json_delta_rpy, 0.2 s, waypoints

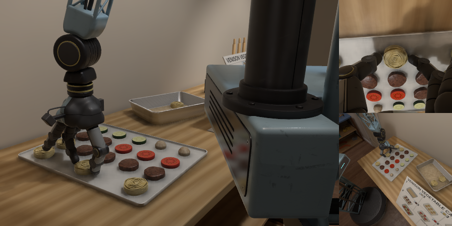R 390 504 34, 3 2 -100, 63 77 3, 56, tips 0 -41 176, 30 122 160, 0 38 178, -30 122 160. Camera -339 305 398, 95 -2 -31, -2 -100 2

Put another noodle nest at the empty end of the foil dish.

{"arm": {"position": {"x": -0.1, "y": -0.7, "z": -5.2}, "rotation": {"roll": 0.2, "pitch": -0.1, "yaw": 0.0}, "grip": 0.34, "thumb": {"thumb_x": 0.0, "thumb_y": 3.0, "thumb_z": 0.0}, "index": {"index_x": 0.0, "index_y": 1.0, "index_z": -1.0}, "middle": {"middle_x": 0.0, "middle_y": -5.0, "middle_z": -1.0}, "ring": {"ring_x": 0.0, "ring_y": 1.0, "ring_z": -1.0}}}
